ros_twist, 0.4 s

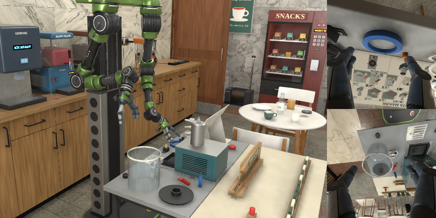R 267 -284 1094, 18 0 -98, 3 100 0, 111, tips 0 -65 146, 12 64 147, -12 63 146. L 270 254 813, 72 0 -69, -6 100 -7, 118, tips 0 67 148, 12 -68 148, -12 -67 148. Base. Camera 1189 -1554 1623, -47 84 -29, 87 50 3

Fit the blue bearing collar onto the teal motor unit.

right_twist: {linear: {x: -0.001, y: -0.001, z: 0.000}, angular: {x: 0.00, y: 0.00, z: 0.00}}
right_gripper: {position: 0.112}
right_thumb: {thumb_x: 0.000, thumb_y: 0.000, thumb_z: 0.000}
right_index: {index_x: 0.000, index_y: 0.000, index_z: 0.000}
right_middle: {middle_x: 0.000, middle_y: 0.000, middle_z: 0.000}
left_twist: {linear: {x: 0.048, y: -0.001, z: -0.060}, angular: {x: 0.00, y: 0.00, z: 0.00}}
left_gripper: {position: 0.120}
left_thumb: {thumb_x: 0.000, thumb_y: 0.002, thumb_z: -0.003}
left_index: {index_x: 0.000, index_y: 0.002, index_z: -0.002}
left_middle: {middle_x: 0.000, middle_y: -0.002, middle_z: -0.003}
cmd_vel: {linear: {x: 0.000, y: 0.000}, angular: {z: 0.000}}
